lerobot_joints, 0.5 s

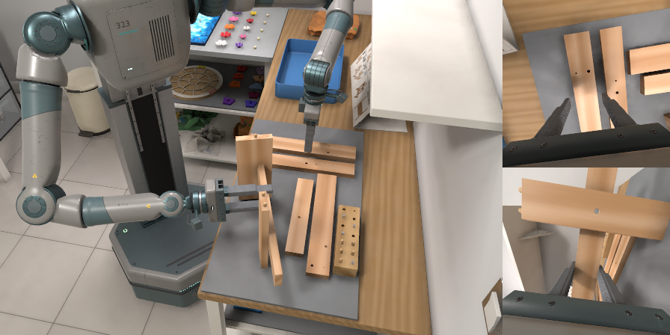R joints 31 28 -67 102 -12 0 -38, 575 107 931, 45 89 0, 0 0 -100, 50. L joints 61 77 -88 129 -113 74 101, 392 403 858, 0 0 -100, 71 -70 0, 76. Torso joints 770. Base. Camera 1206 -343 1818, -60 38 -71, 54 84 -1
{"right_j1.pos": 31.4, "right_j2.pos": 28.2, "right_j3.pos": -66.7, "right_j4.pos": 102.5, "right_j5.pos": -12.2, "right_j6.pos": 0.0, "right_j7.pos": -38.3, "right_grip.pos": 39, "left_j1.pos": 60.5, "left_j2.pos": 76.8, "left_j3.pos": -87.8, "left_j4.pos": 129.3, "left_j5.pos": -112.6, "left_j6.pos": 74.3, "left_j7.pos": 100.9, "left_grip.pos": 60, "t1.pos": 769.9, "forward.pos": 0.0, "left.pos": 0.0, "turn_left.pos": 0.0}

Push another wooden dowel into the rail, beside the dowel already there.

{"right_j1.pos": 31.3, "right_j2.pos": 28.2, "right_j3.pos": -66.6, "right_j4.pos": 102.4, "right_j5.pos": -12.2, "right_j6.pos": 0.2, "right_j7.pos": -38.3, "right_grip.pos": 31, "left_j1.pos": 58.8, "left_j2.pos": 75.1, "left_j3.pos": -91.4, "left_j4.pos": 126.5, "left_j5.pos": -116.4, "left_j6.pos": 70.3, "left_j7.pos": 101.5, "left_grip.pos": 59, "t1.pos": 771.0, "forward.pos": 0.0, "left.pos": 0.0, "turn_left.pos": 0.0}
